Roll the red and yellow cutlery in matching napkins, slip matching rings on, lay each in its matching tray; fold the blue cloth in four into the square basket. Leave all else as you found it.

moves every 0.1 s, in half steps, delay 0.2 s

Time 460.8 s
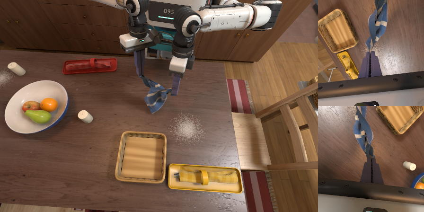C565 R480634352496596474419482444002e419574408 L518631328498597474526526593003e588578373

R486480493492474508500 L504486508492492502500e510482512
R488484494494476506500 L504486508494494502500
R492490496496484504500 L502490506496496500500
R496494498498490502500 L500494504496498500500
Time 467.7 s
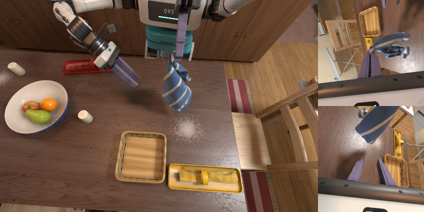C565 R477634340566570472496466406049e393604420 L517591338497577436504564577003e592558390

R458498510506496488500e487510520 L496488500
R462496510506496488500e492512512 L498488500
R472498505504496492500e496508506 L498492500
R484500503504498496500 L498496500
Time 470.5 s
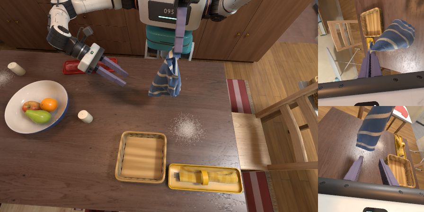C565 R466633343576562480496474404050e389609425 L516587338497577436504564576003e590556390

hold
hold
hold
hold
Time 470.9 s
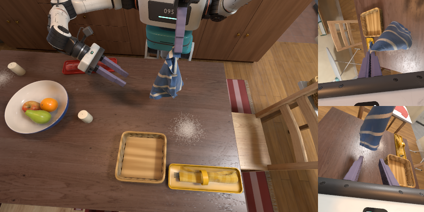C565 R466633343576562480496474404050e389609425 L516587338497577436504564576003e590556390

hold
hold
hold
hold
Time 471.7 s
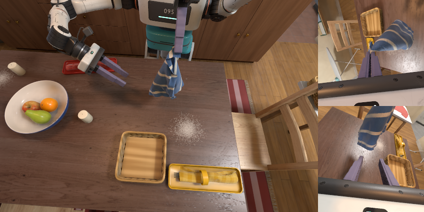C565 R466633343576562480496474404050e389609425 L516587338497577436504564576003e590556390

hold
hold
hold
hold
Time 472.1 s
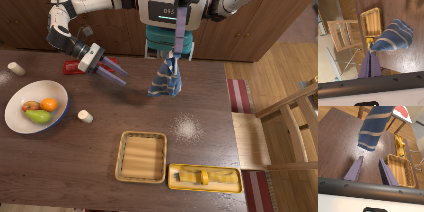C565 R466633343576562480496474404050e389609425 L516587338497577436504564576003e590556390

hold
hold
hold
hold
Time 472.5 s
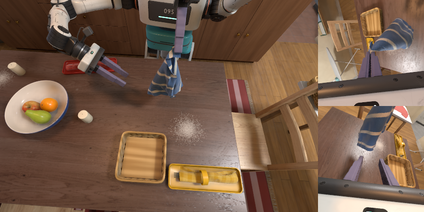C565 R466633343576562480496474404050e389609425 L516587338497577436504564576003e590556390

hold
hold
hold
hold
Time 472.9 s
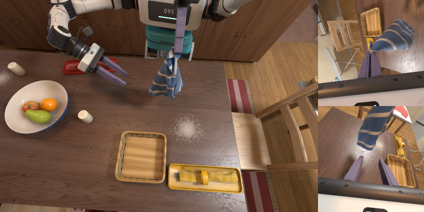C565 R466633343576562480496474404050e389609425 L516587338497577436504564576003e590556390

hold
hold
hold
hold
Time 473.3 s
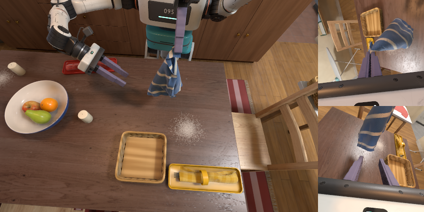C565 R466633343576562480496474404050e389609425 L516587338497577436504564576003e590556390

hold
hold
hold
hold
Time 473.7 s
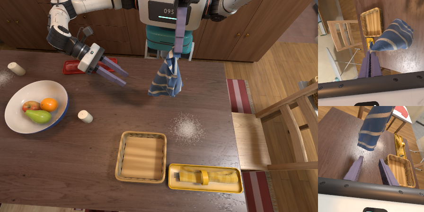C565 R466633343576562480496474404050e389609425 L516587338497577436504564576003e590556390

hold
hold
hold
hold
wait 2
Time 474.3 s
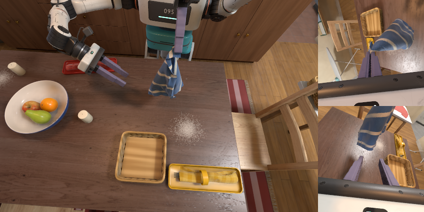C565 R466633343576562480496474404050e389609425 L516587338497577436504564576003e590556390

hold
hold
hold
hold
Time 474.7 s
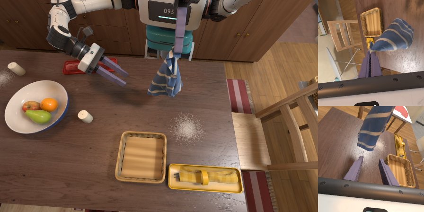C565 R466633343576562480496474404050e389609425 L516587338497577436504564576003e590556390

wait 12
L500500500500502500500
L498500500502506500500
L498500502502510498500
L500502502502514498500
L500502502504516498500
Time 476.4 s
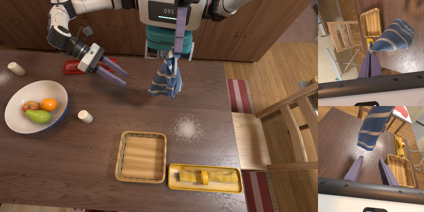C565 R466633343576562480496474404050e389609425 L516587338496577436505564577003e590557390

L500502500504518496500
L498502500504520496500
L498502502504520496500
L500502502504520496500
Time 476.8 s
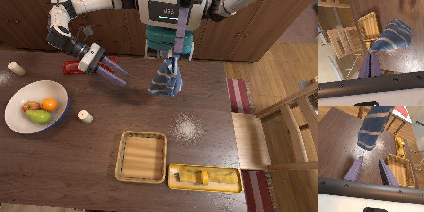C565 R466633343576562480496474404050e389609425 L516587339490579439516562577003e593559389

L500500502504520496500
L498502502504518496500
L498502502504518498500
L500502502504520498500e512506498
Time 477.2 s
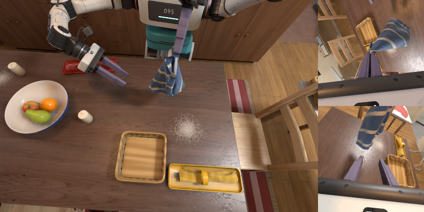C565 R466633343576562480496474404050e389609425 L516588339483581444530559575003e596561387

L500502502504520496500
L500502502502520496500
L498502502502520496500
L500502502504518496500
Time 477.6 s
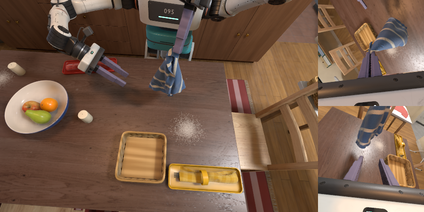C565 R466633343576562480496474404050e389609425 L515588339477583449542555572003e598563386

L500502502504518496500
L500502502504520496500
L500502502504520496500
L500502502504518496500
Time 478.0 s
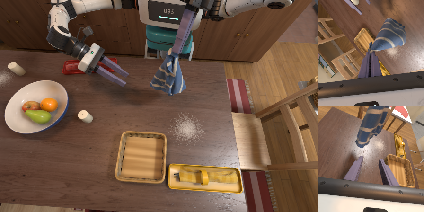C565 R466633343576562480496474404050e389609425 L515589340473585455554552566003e599565385

L500502504504518496500
L500502504504520496500
L500502502504520498500
L500502502504520498500
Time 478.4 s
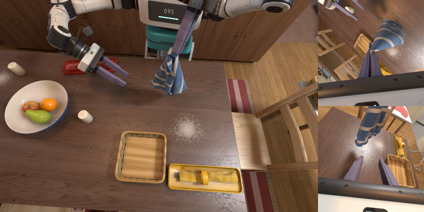C565 R466633343576562480496474404050e389609425 L515589341469587462565548558003e599568383

L502502502504518496500
L500502504504518496500e496500498
L500502504504520496500
L502500502502520496500
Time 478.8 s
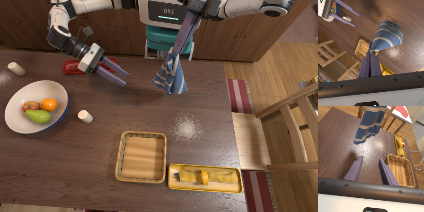C565 R466633343576562480496474404050e389609425 L515590341466589470575545549003e599570381

L502502504502520496500
L500502504504518496500
L500502502504518496500
L502502502504520496500
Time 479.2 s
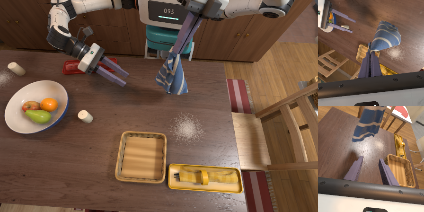C565 R466633343576562480496474404050e389609425 L516590342465591478583541538003e597570380

L502502504504520496500
L502502504504518496500
L502502502504518496500
L502502502504518496500
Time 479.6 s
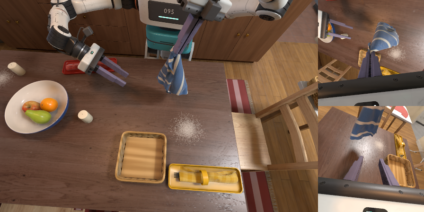C565 R466633343576562480496474404050e389609425 L516590343465593486589538526003e595572378

L502502502502516498500
L500500502502512498500
L500500502502506498500
hold
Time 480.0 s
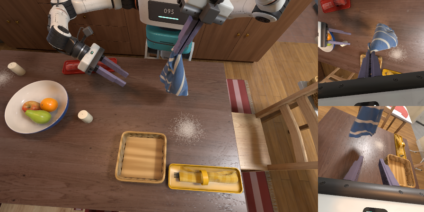C565 R466633343576562480496474404050e389609425 L516591343466594494592535515003e592572377

hold
hold
hold
hold
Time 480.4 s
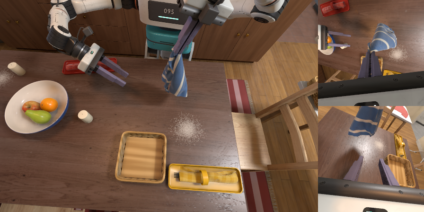C565 R466633343576562480496474404050e389609425 L516591343466594496593534513003e591572377

hold
hold
hold
L502500500500502500500
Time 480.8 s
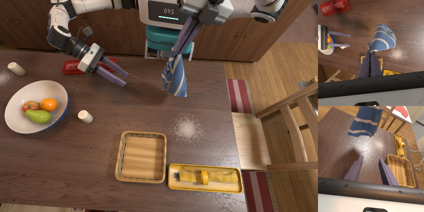C565 R466633343576562480496474404050e389609425 L516591343466594495593534513003e591572377

hold
hold
hold
hold
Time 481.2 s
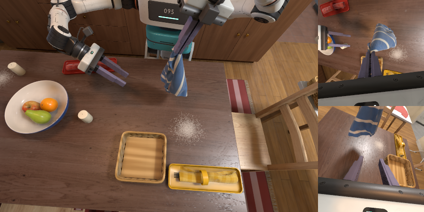C565 R466633343576562480496474404050e389609425 L516591343466594496593534512003e591573377

hold
hold
hold
hold
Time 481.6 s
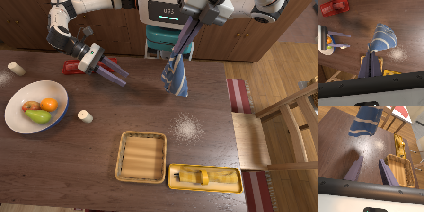C565 R466633343576562480496474404050e389609425 L516591343466594496593534512003e591573377

hold
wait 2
L498500500500502500500
R502502502502498498500 L498500502500504502500
R504504504504494498500 L498500508500508502500
